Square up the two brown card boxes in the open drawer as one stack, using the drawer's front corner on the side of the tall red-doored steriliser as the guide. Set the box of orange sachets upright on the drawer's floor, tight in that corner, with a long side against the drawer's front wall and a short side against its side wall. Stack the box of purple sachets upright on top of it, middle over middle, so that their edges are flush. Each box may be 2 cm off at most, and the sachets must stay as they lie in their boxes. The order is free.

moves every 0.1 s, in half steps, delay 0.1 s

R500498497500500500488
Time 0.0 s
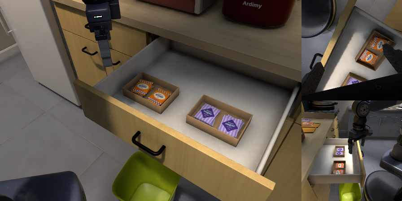C544 R470581380500600499486501599110e442493305

R510508501500492500500
R526526505500480500468
R544544508500468500500
R558558510501456499461
R568570512501448499500
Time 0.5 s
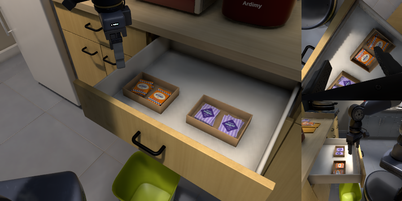C544 R477588381500600499468501595076e445495309

R573574513500446500460
R571572514500446500467
R567566513503448500467
R554554509501458499500
R538538506501470499500
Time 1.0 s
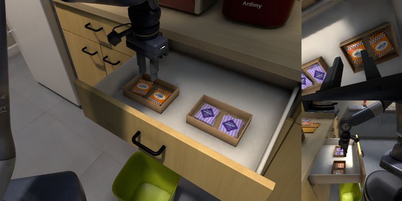C544 R497609385500600500425500566027e460506323

R521520503501482499500
hold
hold
hold
hold
hold
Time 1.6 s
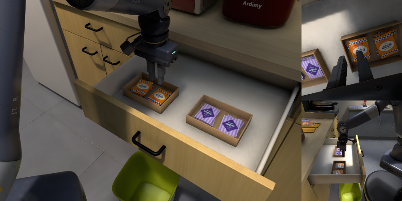C544 R500612386500600500420500560021e462508325

R497498497
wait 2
R501500499
R514514502
R529532507
R542552514
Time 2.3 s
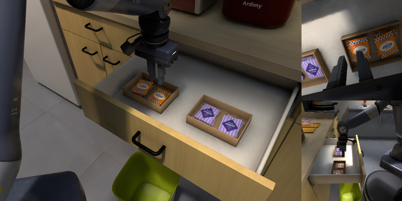C544 R502614386500600500420500560021e464510327

R546564515
R534564510
R519558506500502500497
R507546501
R501536499501500499497
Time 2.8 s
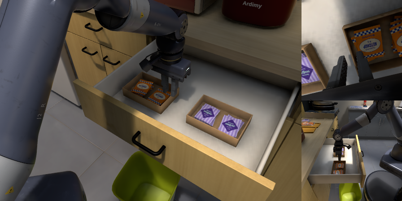C544 R510629389500600500420500560018e471520334

R499518499
R499504499
hold
R499498499500500500497
hold
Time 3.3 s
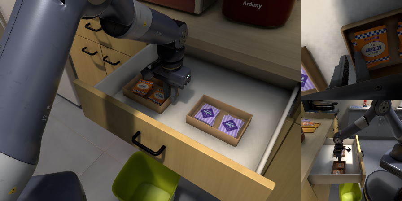C544 R510634389500600500420500560012e472522335

R499498499500500500497
hold
R500498497500500500497
hold
hold
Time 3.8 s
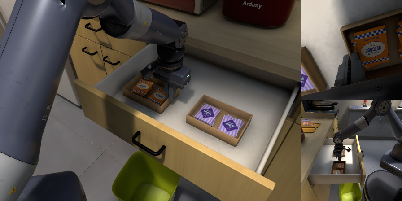C544 R510634389500600500420500560003e472522335

hold
R500484500
R500474500
R499478499
hold
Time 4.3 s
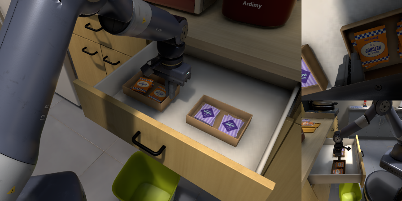C544 R510631390500600500420500560003e472521335

hold
hold
R487498488
R471498473
R455498461
R446500453
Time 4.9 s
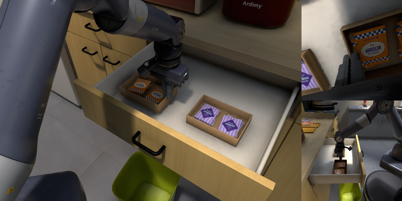C544 R507631387500600500420500560003e470518333

R443500450
R447502454
R459508465
R471512476
R480510487
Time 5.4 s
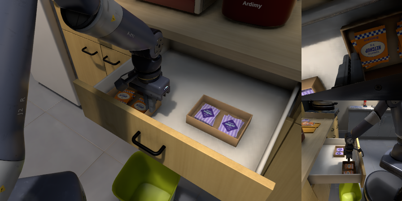C544 R493633375500600500420500560003e463510327

R484506494
R488504495
R490502496
hold
hold
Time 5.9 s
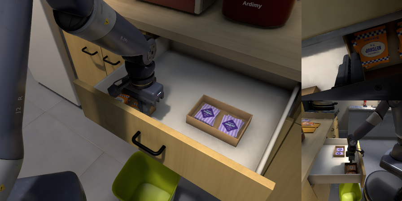C544 R490634373500600500420500560003e462510328

hold
R497500500501500501518
hold
R499498499500500500500
R500498497
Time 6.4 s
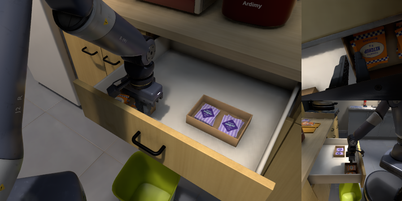C544 R489634373500600500420500560021e462510328

hold
hold
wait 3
R499476499
R503452497
R518436492
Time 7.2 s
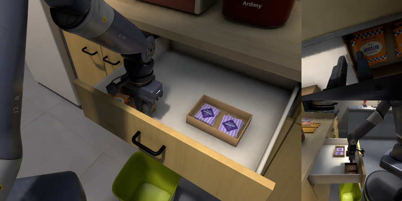C544 R489631373500600500420500560021e461509327

R540434486
R570450477
R589476471
R601490468
R601490468
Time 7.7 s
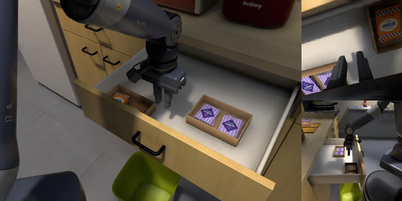C544 R509619367500600500420499560021e467506318

R601490468
R601490468
R599490466
R599490466
R591490470
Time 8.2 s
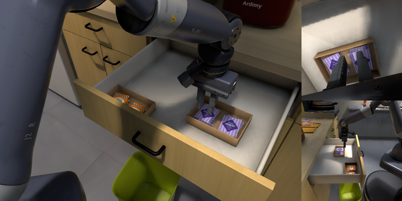C544 R537616359499600500420499560021e481512315

R582490473
R563492479
R542496484
R521496492
hold
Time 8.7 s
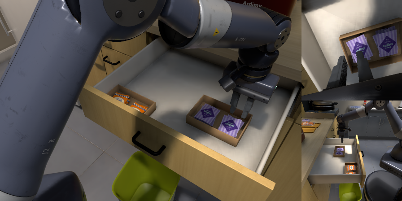C544 R552615354499600500420499560021e488517313

hold
hold
R511512502
R524528506
R534544507
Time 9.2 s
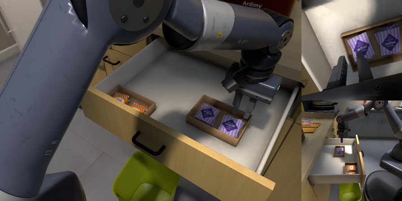C544 R554617354500600500420500560021e490519314

R536554509
R524556506
R511548502501500499497
R503538500
R500530497500500500497
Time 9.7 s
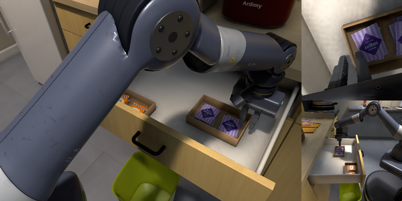C544 R561632356500600500420500560018e498531318

R499518499
hold
hold
R499496499501500499497
hold
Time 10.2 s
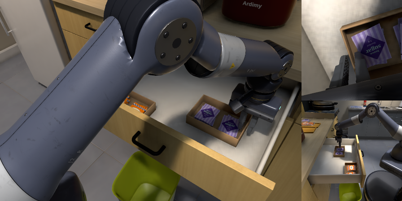C544 R561634356500600500420500560011e499532318

R499498499500500500497
hold
R499498499500500500497
hold
hold
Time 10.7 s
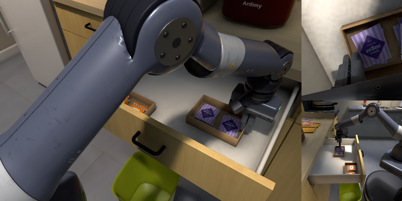C544 R561635356500600500420500560002e499532318

hold
R500482497
R498466496500500500507
R497456497
R499454499
R499458499
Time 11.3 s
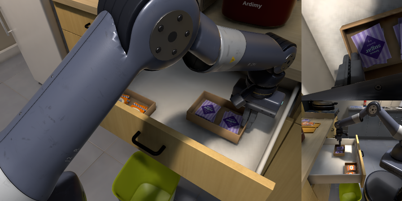C544 R561629356500600500420500560003e497529317

R499468499
R499484499
hold
hold
R479498502
